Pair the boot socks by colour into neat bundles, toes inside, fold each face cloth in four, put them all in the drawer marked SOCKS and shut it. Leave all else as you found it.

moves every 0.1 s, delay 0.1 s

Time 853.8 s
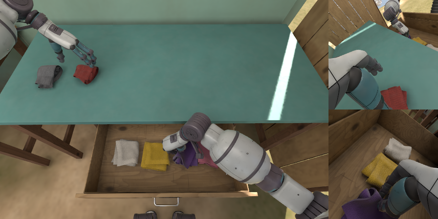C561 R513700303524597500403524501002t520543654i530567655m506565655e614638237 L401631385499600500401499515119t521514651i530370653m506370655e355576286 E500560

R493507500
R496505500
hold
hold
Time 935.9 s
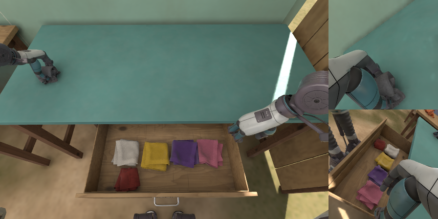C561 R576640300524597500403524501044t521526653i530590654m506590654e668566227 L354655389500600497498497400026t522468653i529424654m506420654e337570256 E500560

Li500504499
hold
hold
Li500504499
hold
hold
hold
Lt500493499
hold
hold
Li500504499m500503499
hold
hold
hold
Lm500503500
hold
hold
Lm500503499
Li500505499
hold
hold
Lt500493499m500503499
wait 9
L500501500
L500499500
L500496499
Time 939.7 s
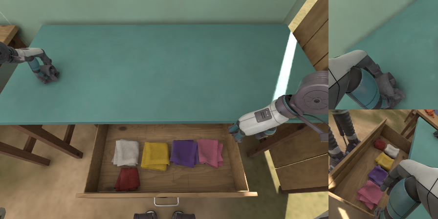C561 R576640300525597500403525501044t521526653i530590654m506590654e669566227 L354651389500600497498497400023t522467653i530426654m506422655e336568255 E500560

L500491500499500500500m500503499
L500491499
L501491499
L501492499i500504499
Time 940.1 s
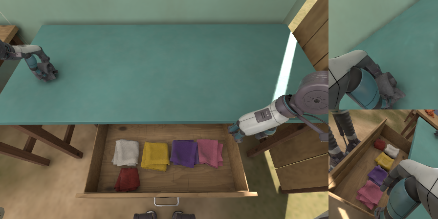C561 R576640300525597500403525501044t521526653i530590654m506590654e669566227 L354647388500600497498497400022t522467653i530426654m506423655e336567254 E500560

L501492499
L501492498
L501491498
L502491498
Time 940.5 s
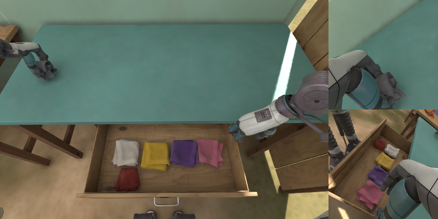C561 R576640300525597500403524501044t521526653i530590654m506590654e669566227 L355643388500600496498496400022t522467653i530426654m506423655e335565253 E500560

L503492498
L502493498
L501494499
L501495499
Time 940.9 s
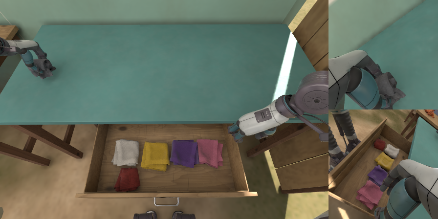C561 R576640300524597500403524501044t521526653i530590654m506590654e669566227 L355640387500600497498497400022t522467653i530426654m506423655e335564252 E500560

L501497499
hold
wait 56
L501499499
L506499497500502500500
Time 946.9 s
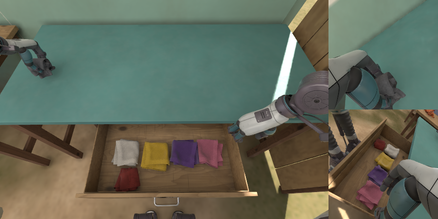C561 R576640300525597500403525501044t521526653i530590654m506590654e669566227 L356640387500600496498496400022t522467653i530426654m506423655e334563252 E500560

L512499493500503500500
L519498488500505500500
L525497484500507500500
L529497482500508499500
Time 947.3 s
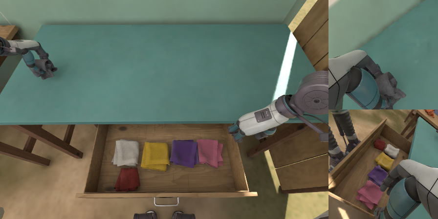C561 R576640300525597500403525501044t521526653i530590654m506590654e669566227 L362639383499600497492497400022t522467653i530426654m506423655e333562249 E500560

L529497482500508499500
L529497483500508499500
L529498483499508499500
L529498482499508499500
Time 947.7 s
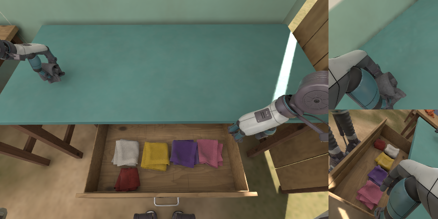C561 R576640300524597500403524501044t521526653i530590654m506590654e669566227 L373638377500600497482497402022t522467653i530426654m506423655e332560246 E500560

L528498482500508499500
L528498482500508499500e498493496
L529498482499508499500
L529498482499508499500
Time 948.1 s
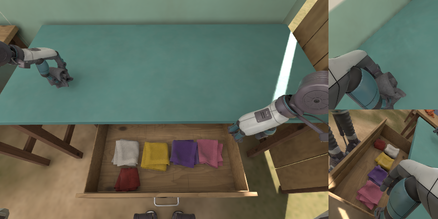C561 R576640300524597500403524501044t521526653i530590654m506590654e669566227 L385637369500600497470497405022t522467653i530426654m506423655e331558244 E500560

L529500482499508499500
L528499482500508499500
L528499482500508499500
L528499481499508499500
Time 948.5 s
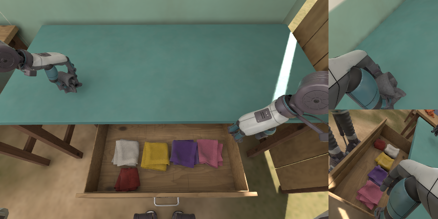C561 R576640300525597500403525501044t521526653i530590654m506590654e669566227 L399637360500600497458497409022t522466653i530426654m506423654e331557242 E500560

L529500482499508499500t499494499
L529500482499508499500
L529500482499508499500
L529500482499508499500
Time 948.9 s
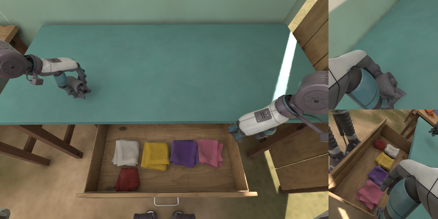C561 R576640300525597500403525501044t521526653i530590654m506590654e669566227 L411637352501600496448497415021t522466653i530427654m506423654e331558243 E500560

L528500482499508499500
L529500481499509499500
L529501481499509499500
L529501482499508499500e502504507
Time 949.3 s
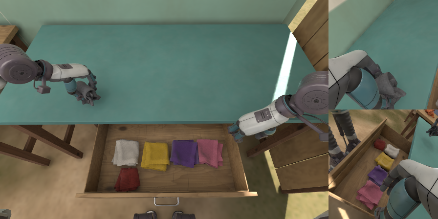C561 R576640300525597500403525501044t521526653i530590654m506590654e669566227 L424637344501600495437497422021t522466653i530427654m506423654e332560244 E500560

L529501482499508499500
L529500482499508499500
L529501481499508499500
L529501481499508499500
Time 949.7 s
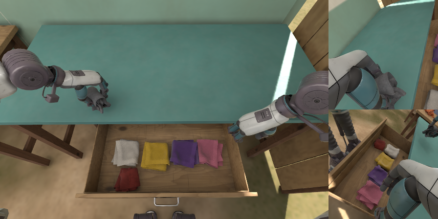C561 R576640299525597500403525501044t521526653i530590654m506590654e669566227 L436637336501600494429496430021t522466653i530427654m506423654e333563247 E500560

L528501481499508499500
L528501481499509499500
L528501481499509499500
L528501481499508499500
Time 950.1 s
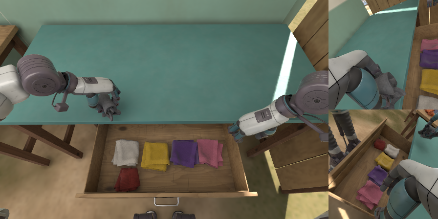C561 R576640299525597500403525501044t521526653i530590654m506590654e669566227 L448637328501600493420497439021t522466653i530427654m506423654e335568251 E500560

L526502483499507499500
L517501489499505499500
hold
hold
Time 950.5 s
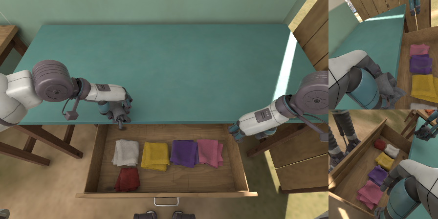C561 R576640299525597500403525501044t521526653i530590654m506590654e668566227 L457638322502600492415497447020t522466653i530427654m506423654e337572254 E500560

hold
hold
L500500500
hold
hold
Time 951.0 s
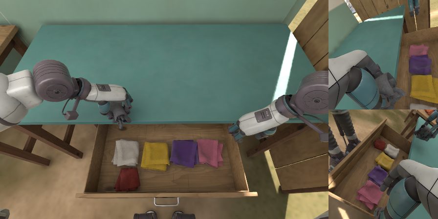C561 R576640299524597500403524501044t521526653i530590654m506590654e669566227 L457638322502600491416497447020t522466653i530427654m506423654e337572254 E500560

hold
L511501492499503500500
L522502484499506500500
L528503481499508500500
L528502482500508500500e511513516
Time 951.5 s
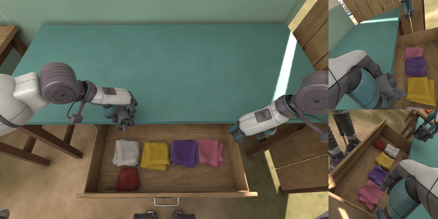C561 R576640299525597500403525501044t521526653i530590654m506590654e669566227 L463638318502600490413497451020t522466653i530427654m506423654e339575256 E500560

L527502482499508499500
L527502481499508499500
L527504480499508499500
L528506481499507500500
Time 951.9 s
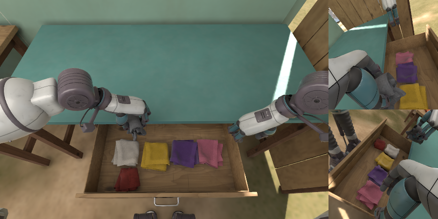C561 R576640299525597500403525501044t521526653i530590654m506590654e669566227 L476640309501599489407497463020t522466653i530427654m506423654e346583264 E500560

L528508481499506500500
L528510480499507500500
L528512480499507499500
L528514481499507499500
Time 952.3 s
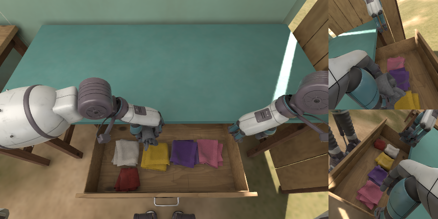C561 R576640299525597500403525501044t521526653i530590654m506590654e669566227 L486643302500599488404496472020t522466653i530427654m506423654e351590269 E500560

L527515481499506500500
L526516482499506500500
L525517481499507499500
L524518482499507499500
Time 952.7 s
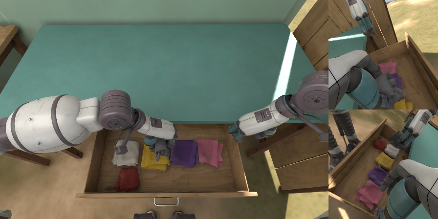C561 R576640299525597500403525501044t521526653i530590654m506590654e668566227 L499651293499599486402497482020t522465653i530427654m506423654e363603274 E500560

L522519483499507500500
L520519484499507500500
L518520484499506499500e516514504
L516521485500505499500
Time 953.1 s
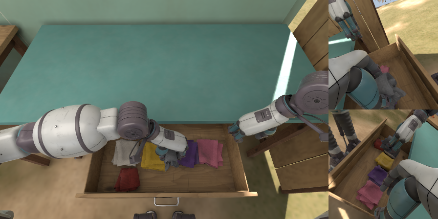C561 R576640299525597500403525501044t521526653i530590654m506590654e668566227 L508660285498599485400497492020t522465653i530427654m506423654e371610276 E500560

L514523486500503500500
L513526486500503500500
L513529487
L512531487500503500500
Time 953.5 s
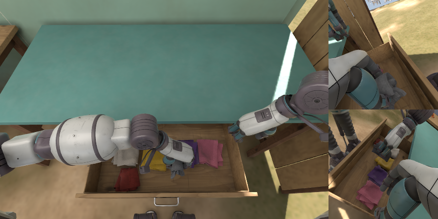C561 R576640299525597500403525501044t521526653i530590654m506590654e669566227 L514671280497599485400497497020t522465653i530427654m506423654e377617275 E500560

L510531488500503500500
L508532490
L507532492500501499500
L506531493500501499500
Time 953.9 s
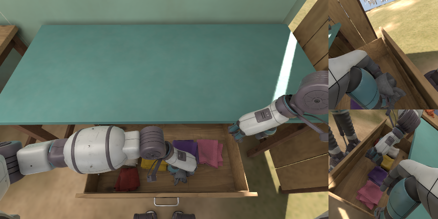C561 R576640299525597500403525501044t521526653i530590654m506590654e669566227 L518684275497599485400497500020t522465653i530427654m506423654e381623271 E500560

L504528494
L503524496
L502518497e503503498
L501512498
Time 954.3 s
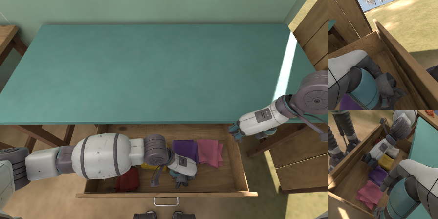C561 R576640299525597500403525501044t521526653i530590654m506590654e669566227 L519695273497599484400497500020t522465653i530427654m506423654e384626269 E500560

L500506500
hold
hold
hold
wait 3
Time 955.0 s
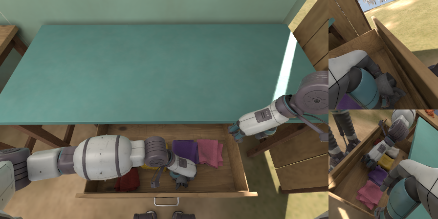C561 R576640299525597500403525501044t521526653i530590654m506590654e669566227 L519697273497599485400497500020t522465653i530427654m506423654e384626269 E500560

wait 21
L501501499501500500500
L502503499502500500500
L503505498502500500500
L503507499503500500500
L504508498503500500500
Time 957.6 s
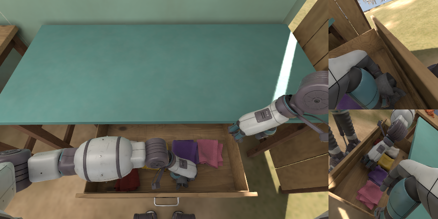C561 R576640299525597500403525501044t521526653i530590654m506590654e669566227 L520698273497599487400497500020t522465653i530427654m506423654e384627268 E500560

L504508498504501500500
L504508498
L504508499502500500500
L505508499
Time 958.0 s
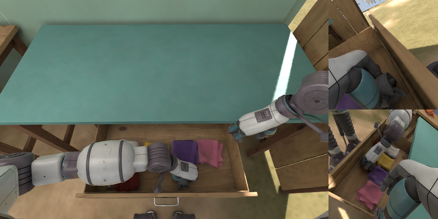C561 R576640299525597500403525501044t521526653i530590654m506590654e669566227 L522702272497600491400497501020t522465653i530427654m506423654e387630266 E500560

L505508500501500500500
L505507500
L504506499
L503504499
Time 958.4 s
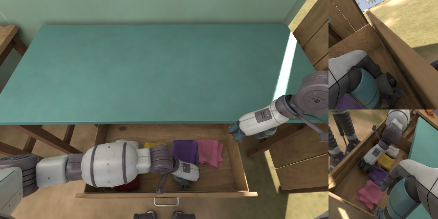C561 R576640299525597500403525501044t521526653i530590654m506590654e669566227 L524705272497600493400497500020t522465653i530427654m506424654e389631265 E500560

L502503500
hold
hold
hold
